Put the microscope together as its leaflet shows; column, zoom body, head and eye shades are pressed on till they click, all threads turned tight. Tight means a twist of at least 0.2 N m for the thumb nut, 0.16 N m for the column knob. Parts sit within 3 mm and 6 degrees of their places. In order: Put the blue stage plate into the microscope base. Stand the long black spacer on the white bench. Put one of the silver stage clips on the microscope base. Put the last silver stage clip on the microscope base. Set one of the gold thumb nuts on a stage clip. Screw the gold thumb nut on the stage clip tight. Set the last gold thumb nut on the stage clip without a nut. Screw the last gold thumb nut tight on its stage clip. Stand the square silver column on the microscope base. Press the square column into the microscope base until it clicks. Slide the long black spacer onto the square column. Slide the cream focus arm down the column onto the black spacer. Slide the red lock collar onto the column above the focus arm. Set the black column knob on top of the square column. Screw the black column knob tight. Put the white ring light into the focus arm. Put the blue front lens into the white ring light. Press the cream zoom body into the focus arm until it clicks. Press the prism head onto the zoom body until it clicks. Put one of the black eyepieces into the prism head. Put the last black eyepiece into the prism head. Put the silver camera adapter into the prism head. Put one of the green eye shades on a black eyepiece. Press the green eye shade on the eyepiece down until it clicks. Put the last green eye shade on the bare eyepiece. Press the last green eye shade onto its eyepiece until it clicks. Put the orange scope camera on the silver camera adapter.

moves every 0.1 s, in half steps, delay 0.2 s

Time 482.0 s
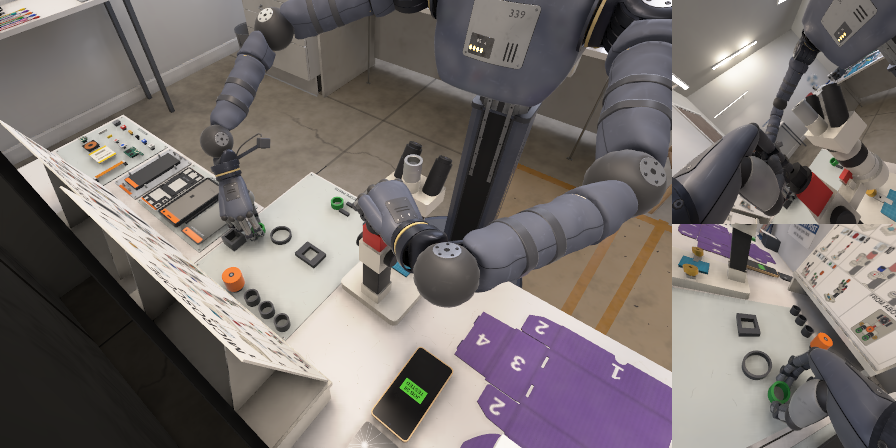C549 R440685410517598503516500401026t515526624i524567625m506567625r490541562l479539556e458604498 L509623360475582552521557421000t521456580i518452624m506456574r490460566l478461560e593602352

R527418497501486505500l500500498
R545410494502482508500r500501497l500501498e491458504
R562412492504478509500t502514497i499493498l500501498e492456502
R570416492504478509500t502516496i499492498r500501498e493464496
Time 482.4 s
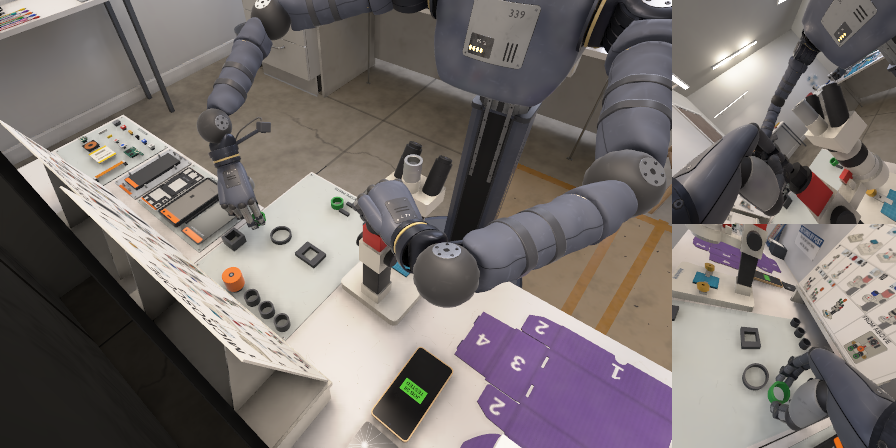C549 R443672409514599504523501403026t515526624i524567626m507567625r490540559l479540553e456598500 L509623360475582552521557421000t521456580i518452624m506456574r490460566l478461560e593602352

R577424492503476511500t502518495i499491497m499492497r500501498l500501499e495472493
R580428489500472512500e495472485
R585430489500470512500r500501499e495480474
R585432489501468514500e494480466
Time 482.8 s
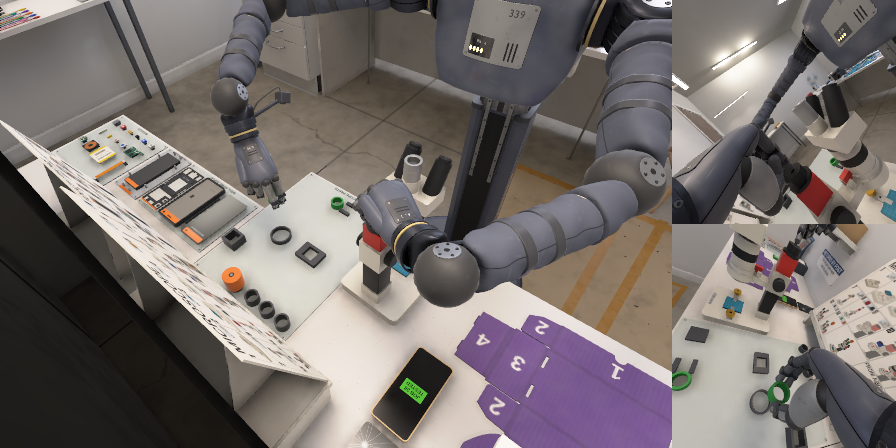C549 R458654407504600508539505408025t515526624i524566625m506567625r490542556l478541551e455589503 L509623360475582552521557421000t521456580i518452624m506456574r490460566l478461560e593602352

R588432489500466516500
R588432489500464516500
R587432490498464515500
R586434492495464516500
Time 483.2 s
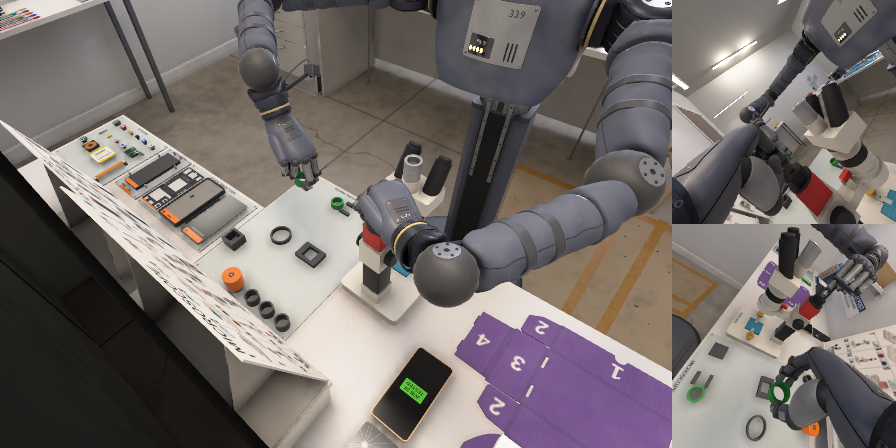C549 R475639405491599507559511420025t515526624i524566625m506567625r490542556l478542551e454584500 L509623360475582552521557421000t521456580i518452624m506456574r490460566l478461560e593602352

R586434492495464516500
R584432491495464513500e501464438
R585434489495466513500
R586434492495468513500
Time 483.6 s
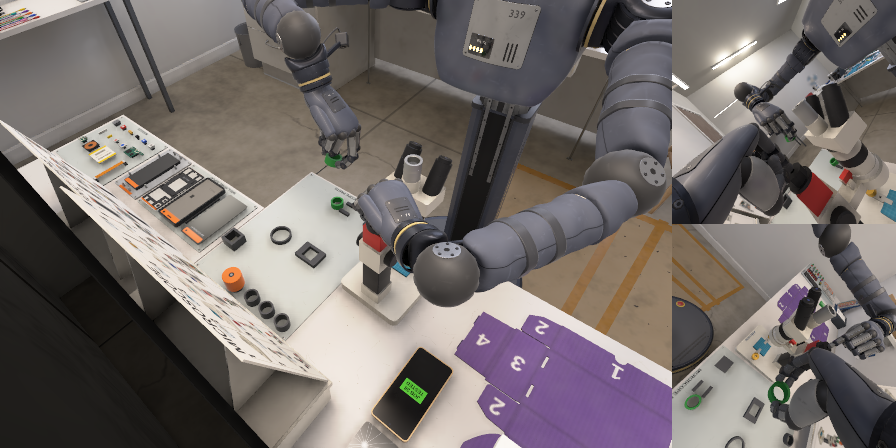C549 R493625403478598500577517438025t515527624i524566625m506567625r490542556l478542551e454579492 L509623360475582552521557421000t521456580i518452624m506456574r490460566l478461560e593602352

R586434492494470510500
R586432492492474509500
R585436489492476509500
R586444488495478509500e527454426
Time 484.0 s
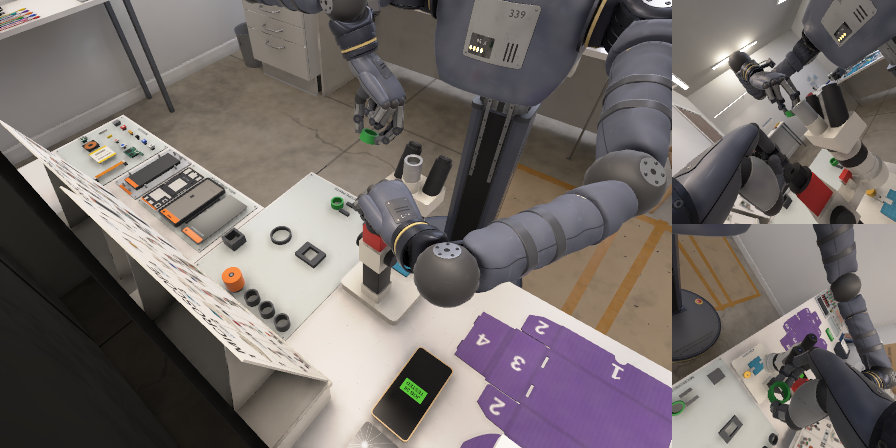C549 R510610401471595489587522456025t515527624i524566625m506567625r490542556l478542551e455570479 L509623360475582552521557421000t521456580i518452624m506456574r490460566l478461560e593602352

R583472481494480506500
R571502477495482504500
R536530477496488502500
R503542483497494501500
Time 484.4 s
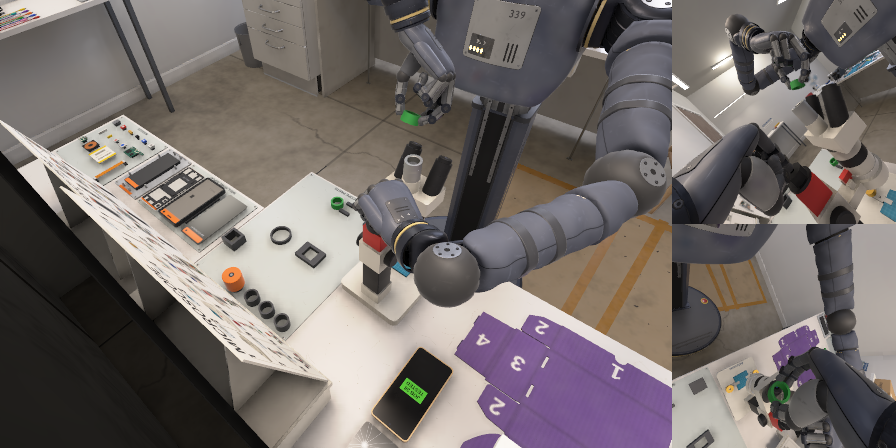C549 R527601397468592480592526470025t515527624i524566625m506567625r490542556l478542551e461561465 L509623360475582552521557421000t521456580i518452624m506456574r490460566l478461560e593602352

R492530493
hold
R501502503499500502500
hold
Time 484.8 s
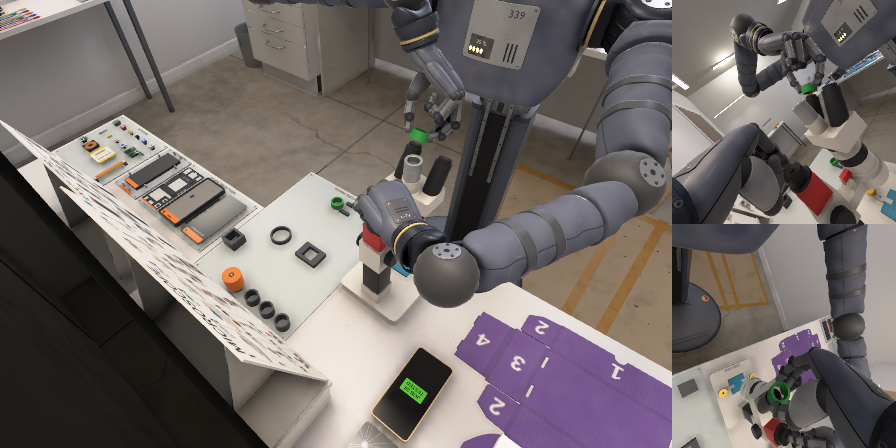C549 R529607394468592477593526473025t515527624i524566625m506567625r490542556l478542551e462563460 L509623360475582552521557421000t521456580i518452624m506456574r490460566l478461560e593602352

hold
hold
hold
R502504501
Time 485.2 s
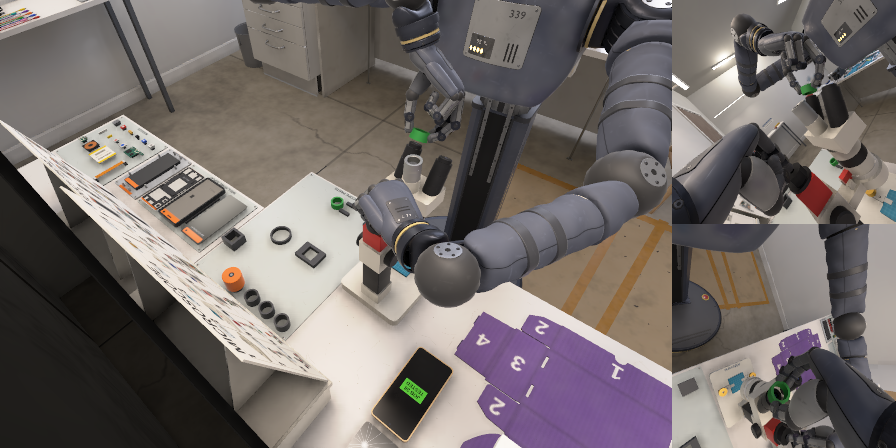C549 R529607394467592477593527473025t515527624i524566625m506567625r490542556l478542551e462563460 L509623360475582552521557421000t521456580i518452624m506456574r490460566l478461560e593602352

R501510498499500497500
R498516496
R494518494500500500500
R495512497
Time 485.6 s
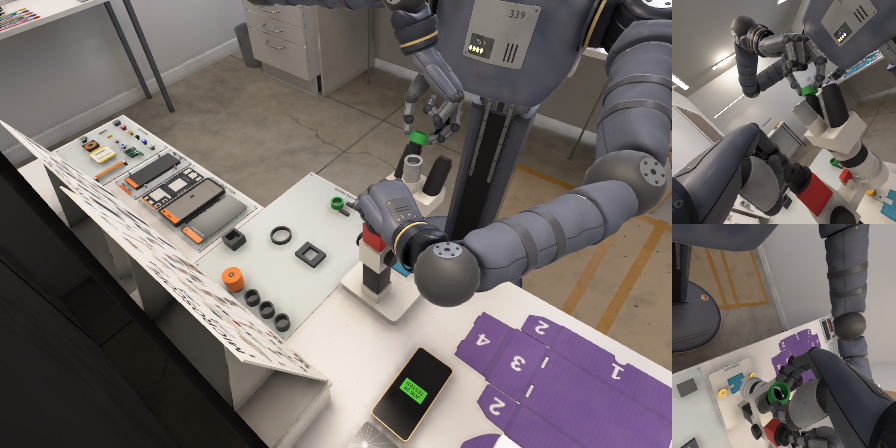C549 R529608393468592477593525473025t515527624i524566625m506567625r490542556l478542551e462564460 L509623360475582552521557421000t521456580i518452624m506456574r490460566l478461560e593602352

R500508500
hold
hold
hold
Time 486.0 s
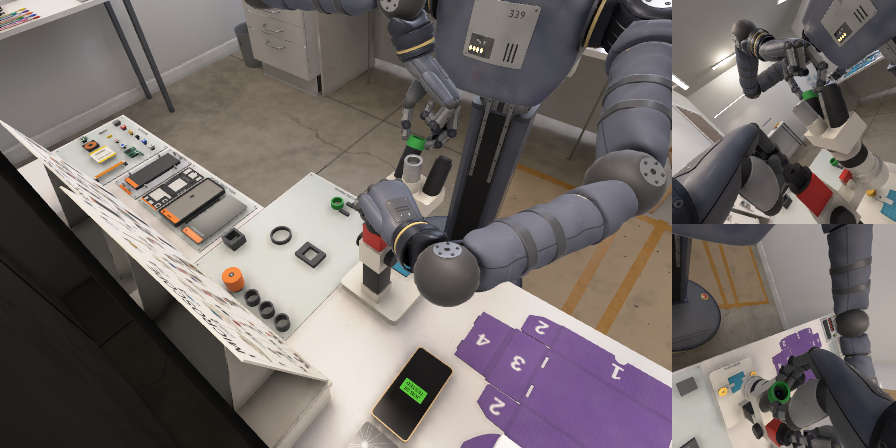C549 R528610392468592477593526473025t515527624i524566625m506567625r490542556l478542551e462566460 L509623361475582552521557421000t521456580i518452624m506456574r490460566l478461560e593602352

Rt504526491i498486496m500488496 L503508502
Rt505534486i497482494m500485493 L504516500
R498510499m500484494 L504524498
R496516495t504534486i497481494 L503528495
R492520493 L503534495
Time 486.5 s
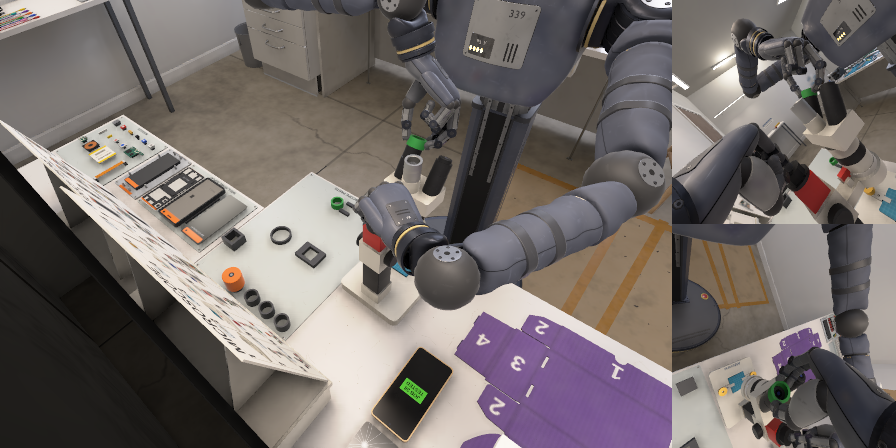C549 R528610392468592477593526473024t515527624i524566625m506566625r490542556l478542551e462566460 L509624360475581552521557421000t521456580i517451625m506456574r490460566l478461560e593602352

R490526489t504535486i497482494 L500536496i500504499
R488528488 L498536499
R486530487 Li501510497
Li502511497
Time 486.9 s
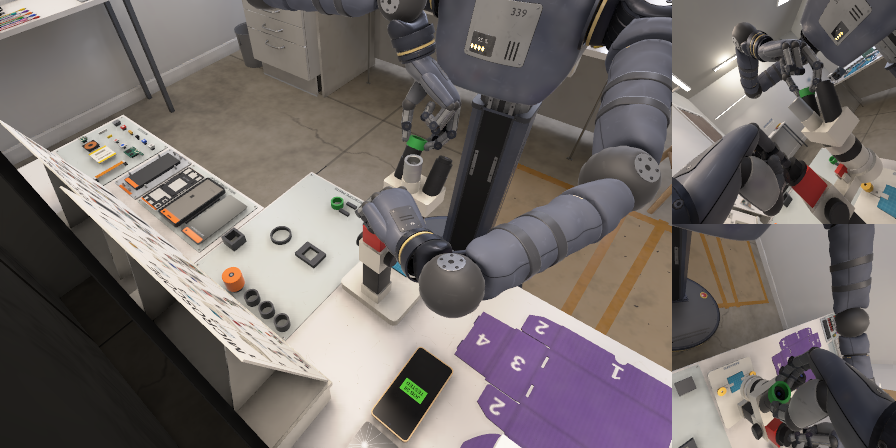C549 R528611392468592476593526473024t515526624i524565625m506565624r490542556l478542551e462567460 L510625359474581553520558421000t521456580i516444627m506456574r490460566l478461560e591602353

Li502512496
Li501510497
L497534501i502514495
Li503515495
Li503517494
R487524490t503535486i498485495 Li503517494
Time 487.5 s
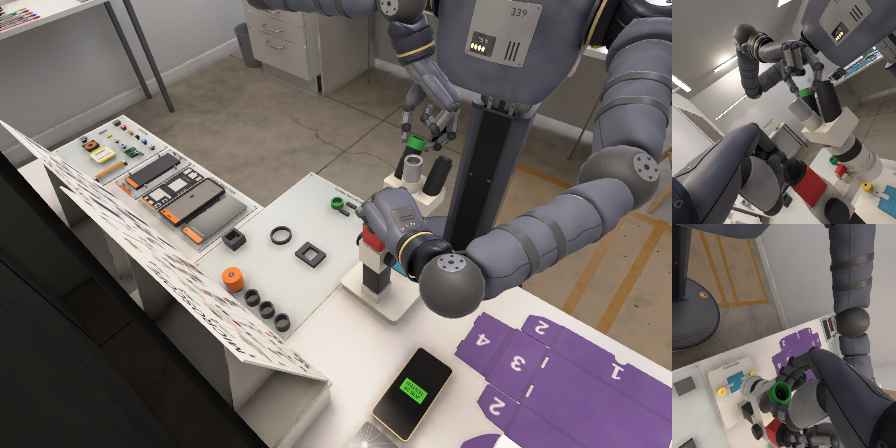C549 R528611392468592476593526473024t515526624i523564625m506565624r490542556l478542551e462567460 L510625359473580553520558421000t521456580i516445627m506456574r490460566l478461560e591602353

R491514495t503533488i498486496m499487496 L498530503i503518494
R497502501t503531489m499488496 L497524505i503518493
R502492504t503530489i498487496e504488498 L497516505i503518493
R505486507t503529490m500488496 L498510508i503517494
R506488506 L500508507
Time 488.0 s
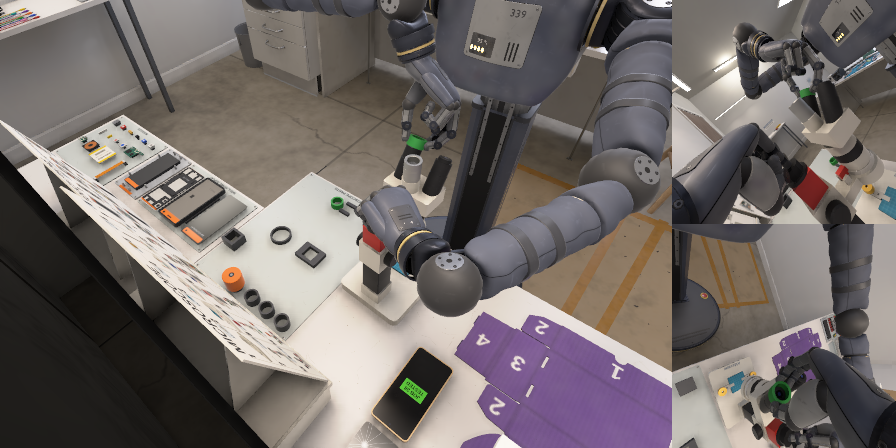C549 R528610392468592477593526473024t515526624i524565625m505565624r490542556l478542551e462567460 L510625359474581553520559421000t521456580i516447626m506456574r490460566l478461560e591602353

Rt503528491m500488496 L501506505i503516494
Li503514494
R501502498t502527491i498487496
Li502512495
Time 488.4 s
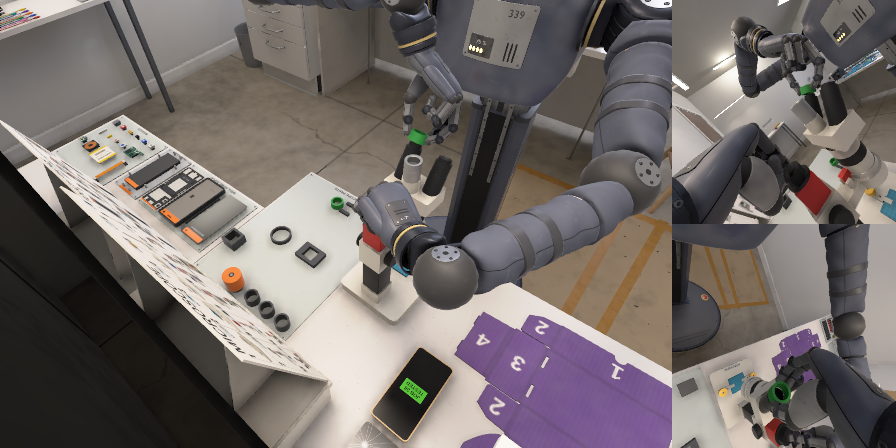C549 R529608394468592477593526473024t515526624i524565625m505565625r490542556l478542551e462564460 L509624361475581553521558421000t521456580i518455624m506456574r490460566l478461560e592603352

Li502509496
Li501508497
Li501509496
Li501508497
Li502509496
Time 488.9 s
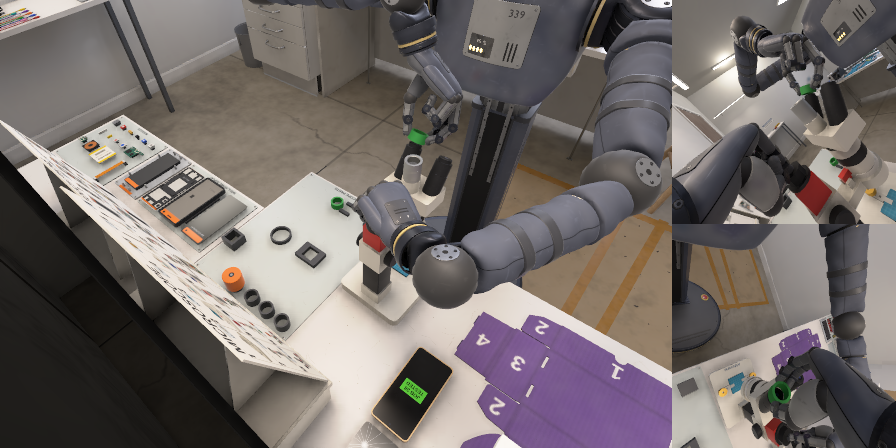C549 R529608393468592477593526473024t515526624i524565625m505566625r490542556l478542551e462564460 L509624361475581552521557421000t521457580i518455623m506456574r490460566l478461560e592603352

R501504498
R502504497
hold
Li498508497
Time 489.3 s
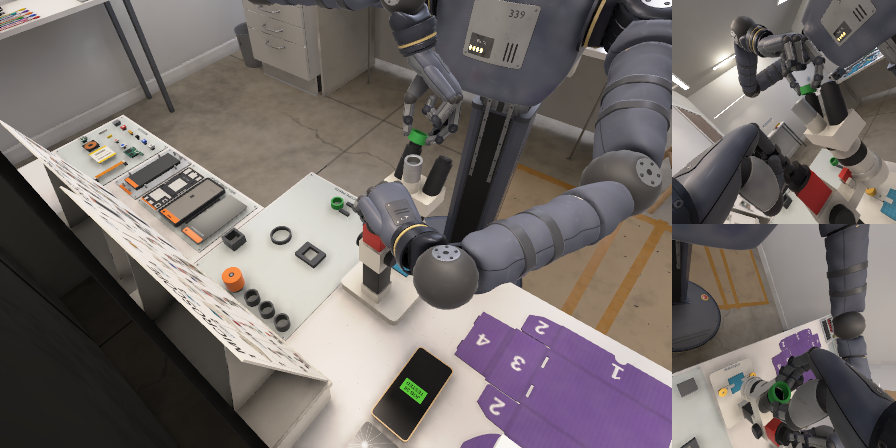C549 R529608393468592477593526473024t515526624i524565625m505566625r490542556l478542551e462564460 L509624360474581552521558421000t521457580i520455624m506456574r490460566l478461560e592602352

hold
Li499507497
R499506497t505537485i497481493m500483492 Li501506497
R498514496t505540482i497479492m500481491 Li500506497
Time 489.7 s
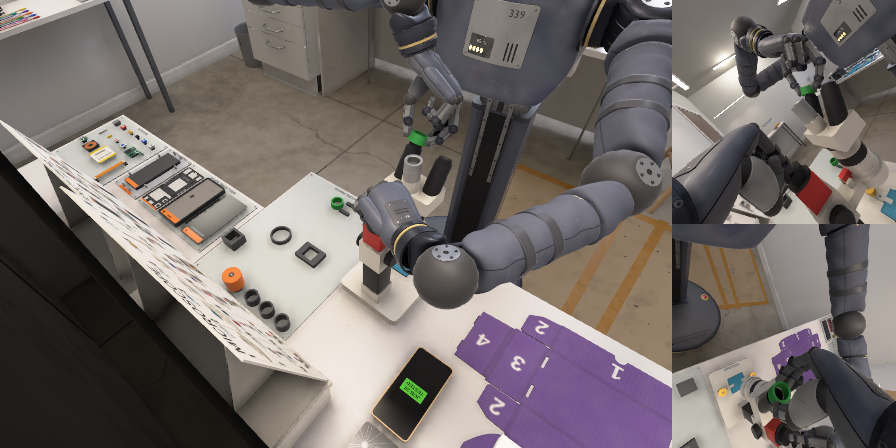C549 R529608393468592477593526473024t515526624i524565625m505566625r490542556l478542551e462564460 L509624360475581552521557421000t521456580i518455624m506456574r490460566l478461560e592602352

R497516498t506542481i496478492m500479490
Li501508496
Rt502523493i498489497m500489496
Rt500501500i501500500m499500500 Li501508497
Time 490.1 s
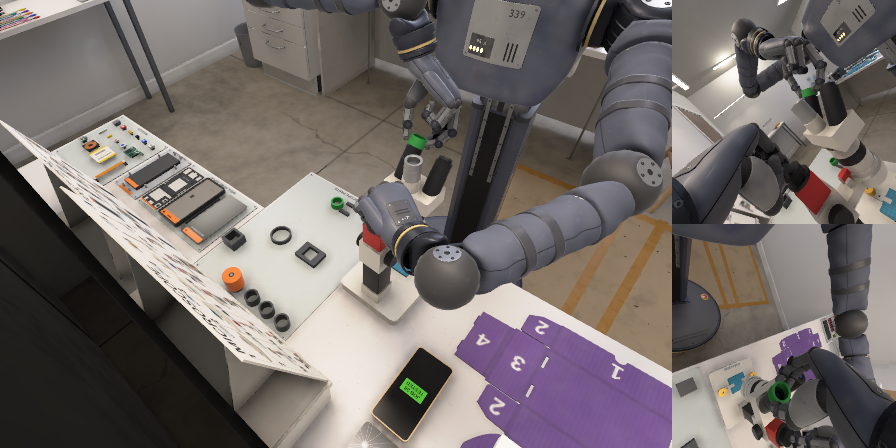C549 R528610392468592477593526473023t515527624i524565625m506565625r490542556l478542551e462565459 L509624360475581552521558421000t521456580i517453624m506456574r490460566l478461560e592602352

Rt500499500i502502500m499502500 Li500507497
Rt500498500i501503500m499503500 Li501507497
Rt500498499i500504500m500504500
Rt500494499i500506500m500507500r500499502l500499501 Li501508497
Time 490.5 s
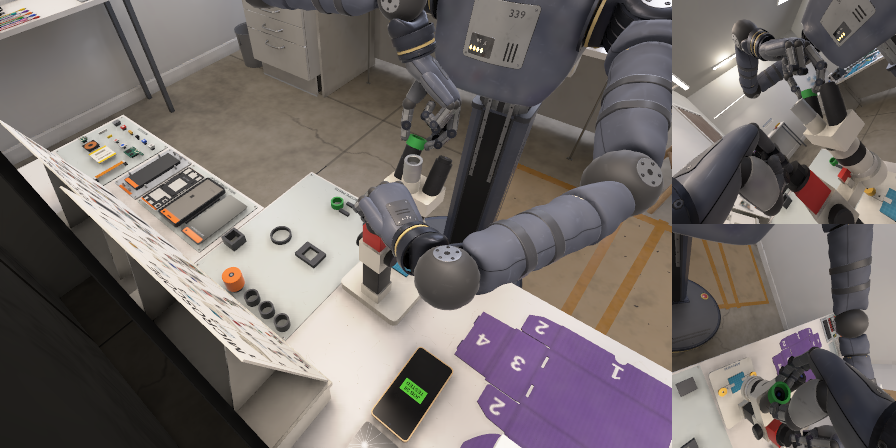C549 R528610392468592477593526473027t515524625i524566626m505566625r490542556l478542551e462565460 L509624360475581552521558421000t521456580i517454624m506456574r490460566l478461560e592602352

Rt500496500i499505500m501505501r500497503l500500503
Rt500498500m501503500r500498506l500499503
Rr500499504l501498506 Li500505498
Rr500500503
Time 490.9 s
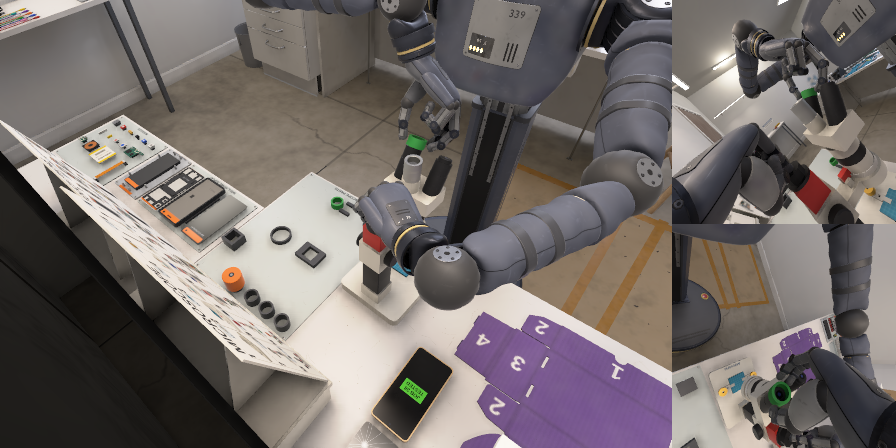C549 R528610392468592477593526473038t515519624i524572626m505573625r490541558l478541552e462565460 L509624360475581552521558421000t521456580i517454624m506456574r490460566l478461560e592602352

R503496502t500501500r500500502l500500503
R508488507r500500502l500500502 Li500504498
R511484509495498501500t500509500i500491500m500492500r500500504
R510488506486496504500t500512500i500488500m500489500
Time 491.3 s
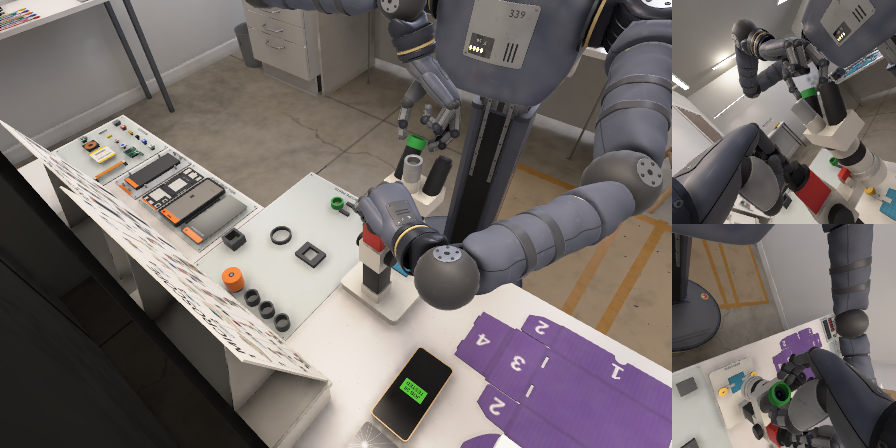C549 R528610393468592477593526473038t515520624i524573626m506573625r490540562l479539558e462565460 L509624360475581552521557421000t521456580i517454624m506456574r490460566l478461560e592602352

R509496505483494506500t500508500i500495500m500492501 Li500505498
R506504506480494507500t501510498i499495499m500496499r500501499
R503504502483496506500t500501500i500498500m500497500r499500500
R502504501t501508497i499494498m500495498r500500499 Li499503499
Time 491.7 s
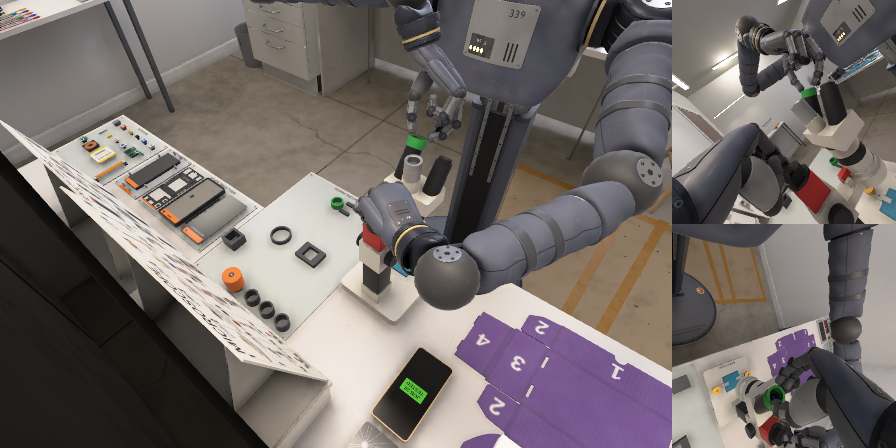C549 R530607394466589469593526474019t515530624i524564626m506564625r490540566l478539559e462564461 L509624360475581552521557421000t521457580i518455624m506456574r490460566l478461560e592602352

Rt502521492i498488496m499488496r500500497l501500498
Rt500502500i500498500m500499500r500500501l501500500 Li499502499
Rt500506498i500497499m500498499r500500499l500500499 Li499502499
Rt499492504i501501502m501500503r500500502l500500502 Li499502499
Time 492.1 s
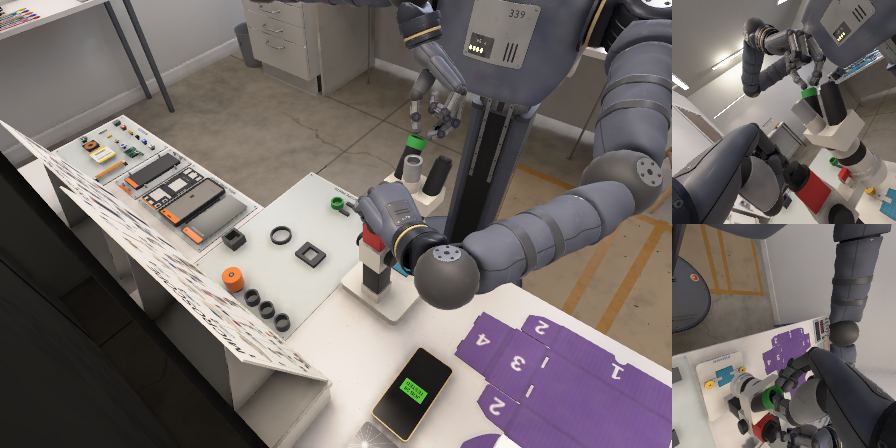C549 R530607394465585461593526473002t516540621i523557624m506558623r490540565l479539559e461564463 L509624360475581552521557421000t521456580i517454624m506456574r490460566l478461560e592602352

Rt499496503i501499501m500499502l500500501 Li499501499
Rt499496503m500498502
Rt500502501i500496500m500495500
Rt500504500 Li499502499
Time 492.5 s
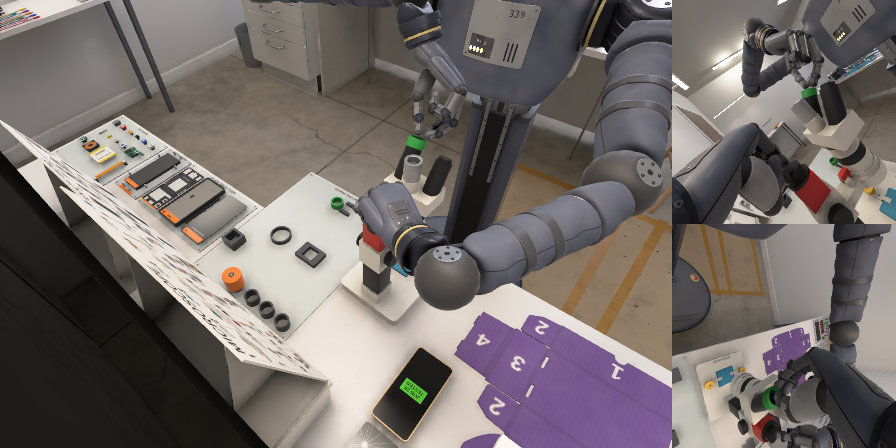C549 R530607394465585461593526473002t515539623i523556625m506556625r490540566l479539559e461564463 L509624360475581552521557421000t521456580i517454624m506456574r490460566l478461560e592602352

Rt500504500i500496500m500496500
Rt501508497i499497499m500496498r500500499
Rt503523490i497489496m499488494r500500497l500500498 Li499501499
Rt503528486i497487494m498486492l501500497
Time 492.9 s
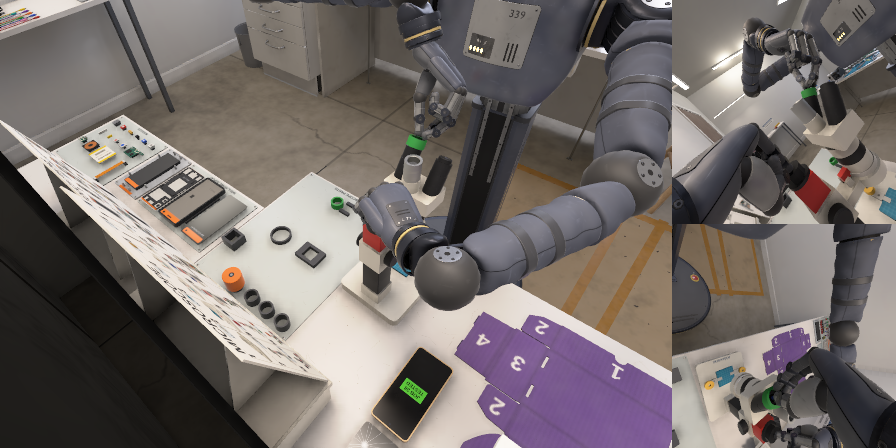C549 R530607394465585461593526473000t515541624i524553625m506552625r490540566l479539560e461564463 L509624360475581552521557421000t521456580i517454624m506456574r490460566l478461560e592602352

Rt502518492i498491496m498491495r500500497
Rt500508496i499496498m497496498r500500497l501501497
Rt500500499i500501500m498500500r500500497
Rr500500497l500500498 Li499500499
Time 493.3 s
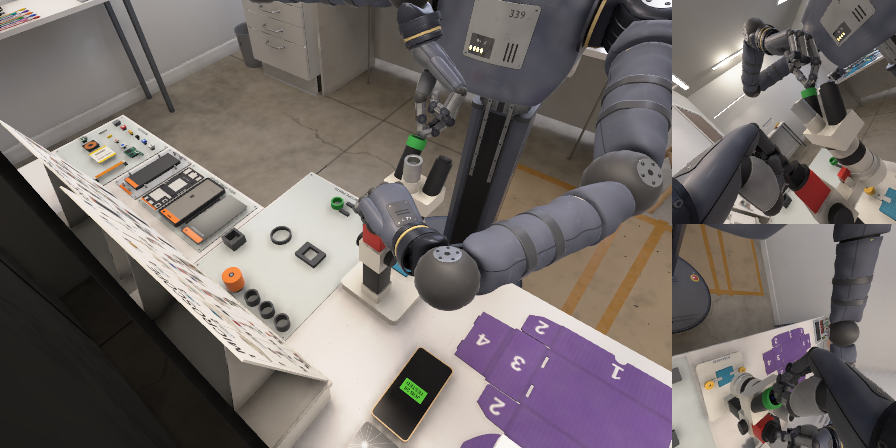C549 R530607394465585461593526473000t516544623i524551625m507549625r490540563l479539557e461564463 L509624360475581552521557421000t521456580i517454624m506456574r490460566l478461560e592602352

Rr500501498l500500498
Rl500501499
R499502502t500502500l500501500
Ri500499500r499501501l500500501
Li498499500
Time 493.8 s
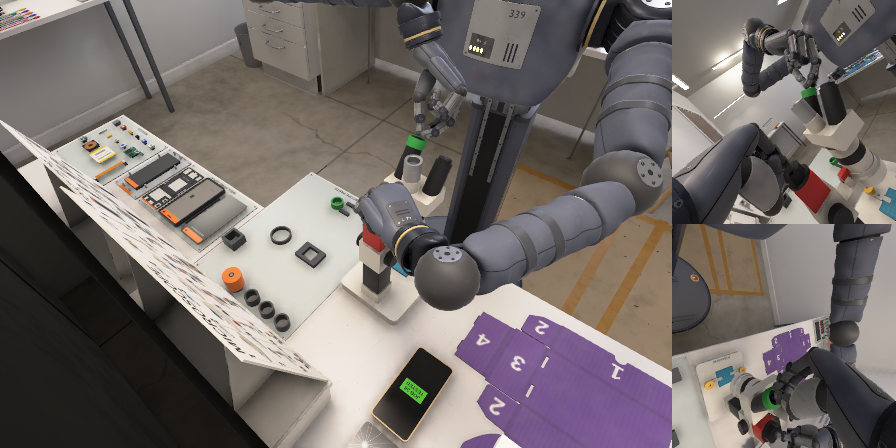C549 R530607394465585461593526473000t516543623i524553625m505550625r491541559l479540554e461564463 L509624360475581552521557421000t521456580i517454624m506456574r490460566l478461560e592602352

Ri499498500
Li498498500
Rt500503499i499498499m501498499 Li498497500
R499504502 L503512502i498497500
R497512498 L503520499i498496500
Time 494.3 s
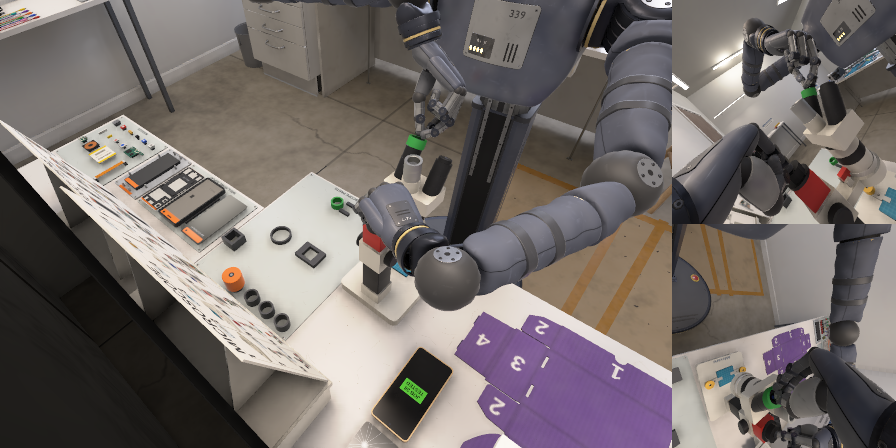C549 R530607394465585461593526473000t516542623i524552626m505550625r490541560l478540555e461564463 L509624360475581552521557421000t521456580i517453624m506456574r490460566l478461560e592602352

R494518494t500503500 L504528498i497496500
R491520492 L502532497
R485526489 L500536496
R483530485 L499536497i498501499
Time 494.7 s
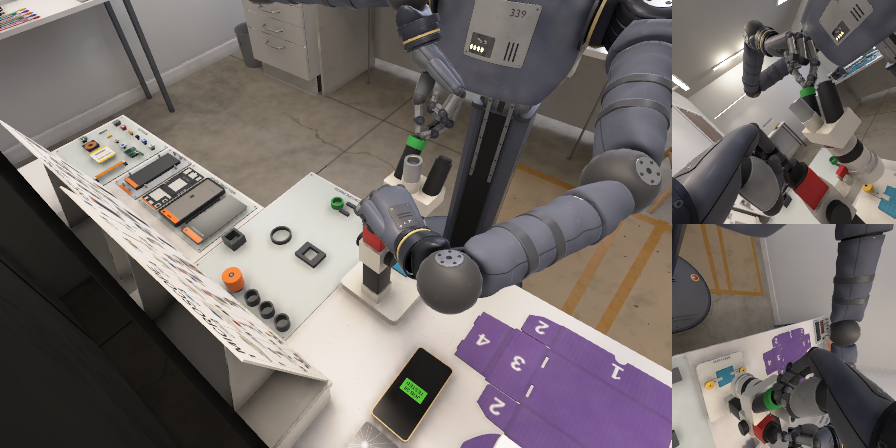C549 R530608394465585461593526473000t516542624i523551624m506549624r490541560l478540555e461565463 L510625359474581552521558421000t521456580i516448626m506456574r490460566l478461560e592603353

R480532483t500504498m500501501
Rt500504498
Ri501503502m500502501
Ri501504502 Li499504498
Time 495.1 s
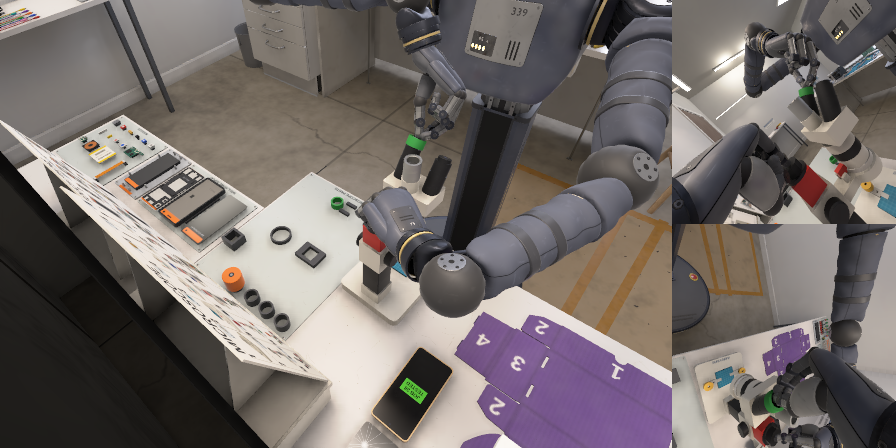C549 R531609394466585460593525474000t515540625i522548623m506547623r490541560l478540555e460566463 L510625359473581552521558421000t521456580i516445626m506456574r490460566l478461560e591602353

R477530484
Rt500505498 Li499505498
Ri502505502 Li499506498
R479528485t500504498 L497532501
R482518487m500503502 L498528503i500507497
R488506493 L498524503
R492498498 L497520505i500508497
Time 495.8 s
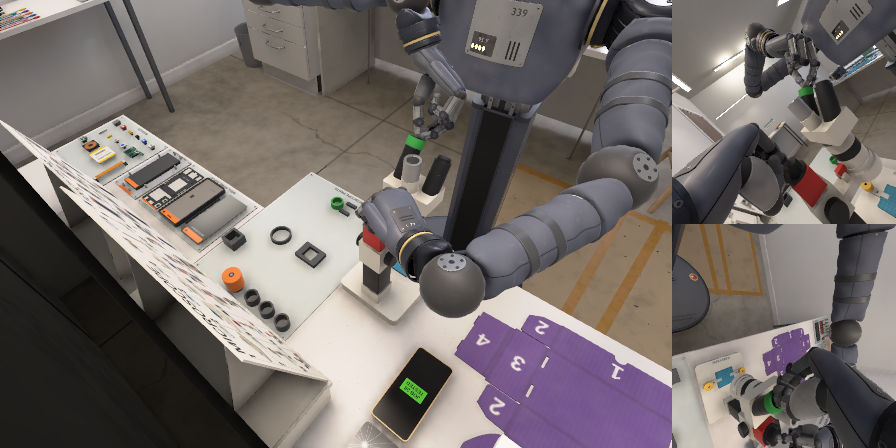C549 R531609394466585460593525473000t515539624i522547622m506546623r490541560l478540555e460567463 L510625359473581553520558421000t521456580i516445626m506456574r490460566l478461560e591603353

R499492502i501504502m500502501e502490501 L499514506i500508497e488492505
R501492503503500499500t499496500i502509502m500507501r500500502l501500501 L500510507i501509497
R502494501504502498500t499485502i501516502m500518502l500500502 L500506507
R503498499508502498500t499477501i501521500m500521500r500501503l500500503 L501504505
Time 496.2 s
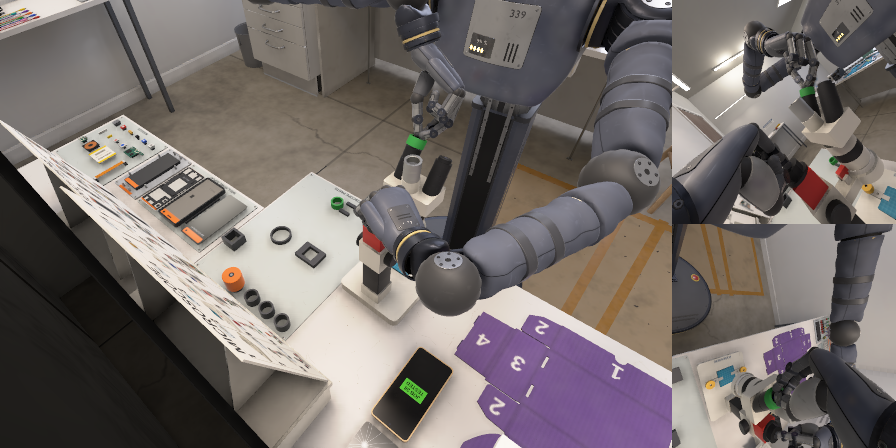C549 R530608394465585461593526473000t515541623i524552625m506549625r490541560l478540555e461565463 L509625359474581553521558421000t521456580i516448626m506456574r490460566l478461560e592602353

R501500498511502497500i500517500m500519500r500500502 L502504504i500504498
R501502498512502495500i499509500r500500502l500500502
R499502497512504495500i499503500
R499502497512504495500m500501500r500500502 Li499502499
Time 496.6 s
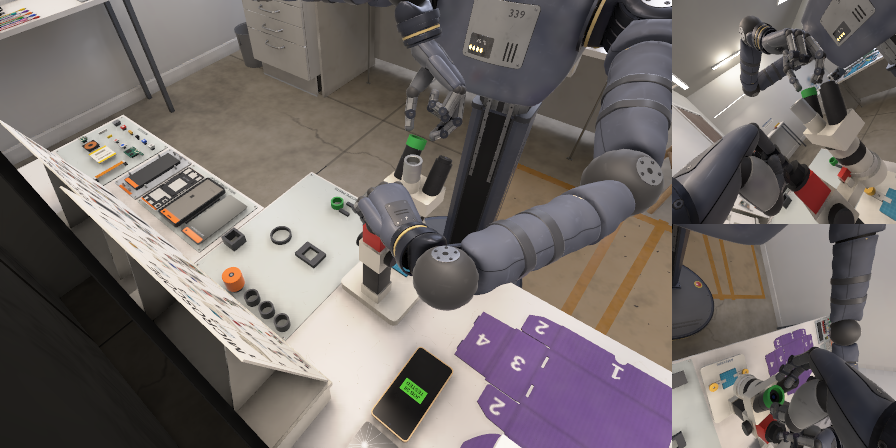C549 R530607394466588466593526474035t514522624i525572626m506570625r490542563l478540557e461563462 L509624360475581552521557421000t521456580i517453624m506456574r490460566l478461560e592602352

R498502499511504497500t500500501r500499501l501499501 Li499501499
R500504500508502498500r500499501
R501506498t501501501i499499500m500499500r500499501 Li499500499
Rt501501500 Li499499499
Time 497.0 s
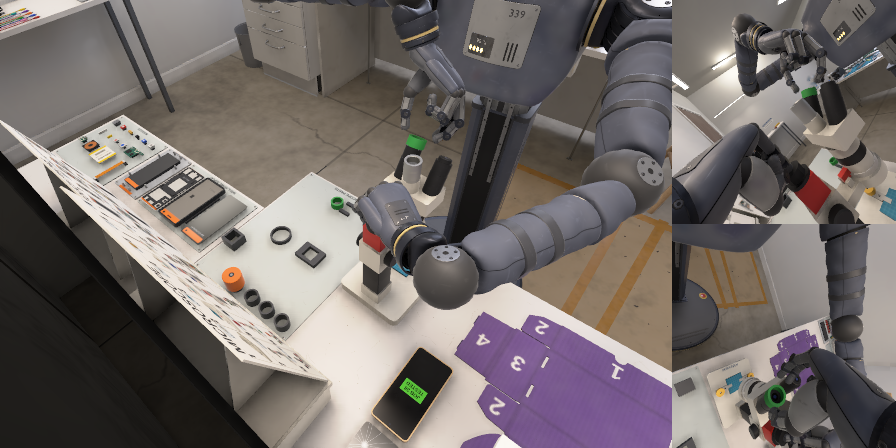C549 R529607394468591475593525473042t514518624i524575626m506575626r490541565l478540559e462563460 L509624360475581552521557421000t521456580i517453624m506456574r490460566l478461560e593602352

hold
R500504500 Li498498500
R500506500
R499510497 Li498497500
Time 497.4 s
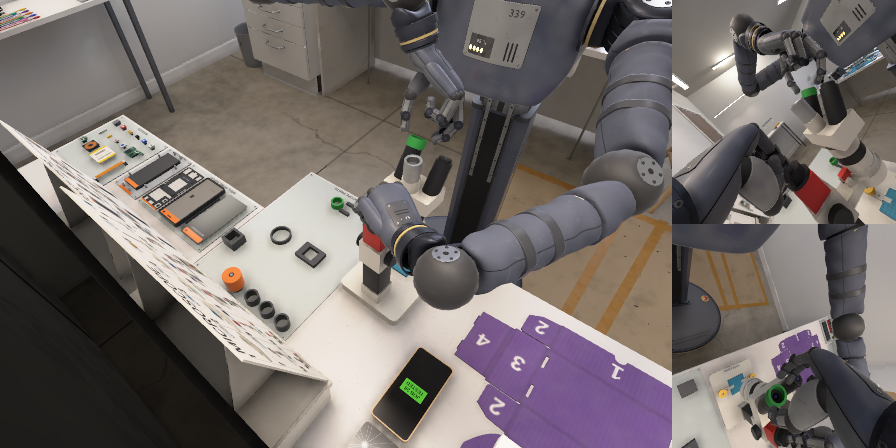C549 R529607394468592477593525474040t515519625i523574626m506574626r490540566l479539559e462564460 L509624360475581552521557421000t521456580i517453624m506456574r490460566l478461560e593602352

R498514496 Li498497500
R496516495 Li498496500
R496514495
Li498496500
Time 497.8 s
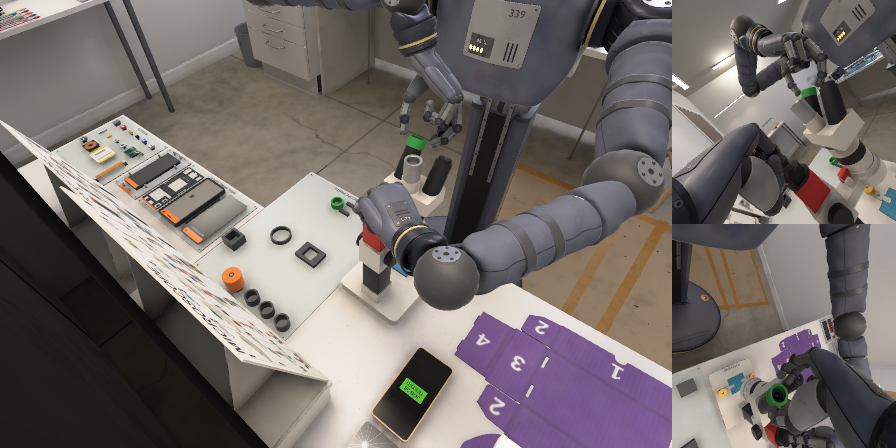C549 R529609393468592477593526474040t515519625i523574626m506574626r490540566l479539559e462565460 L509625360475581552521557421000t521456580i517452625m506456574r490460566l478461560e593602352

hold
Rt500505500i500495500m500495500 Li498496500
Ri500494500
Rt500505500i500494500m500494500 Li498496500
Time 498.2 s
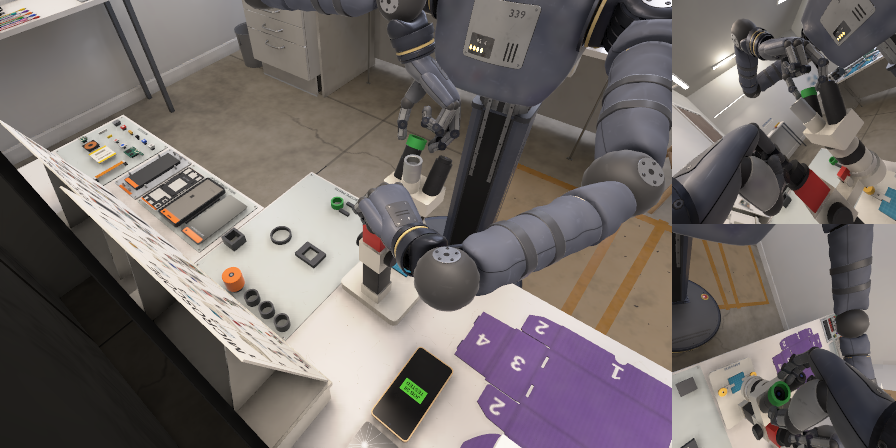C549 R528610392468592477593525473040t515519625i523574626m506574626r490540566l479539559e462566460 L509625360475581552521557421000t521456580i517451625m506456574r490460566l478461560e593602352

Rt500505500i500494500m500494500
Rt500505500i500494500m500494500 Li498496500
Rt500501499i500498499m500499499 Li498496500
Rt501510497i500495498m500496498r500500499l500500499 Li498495500
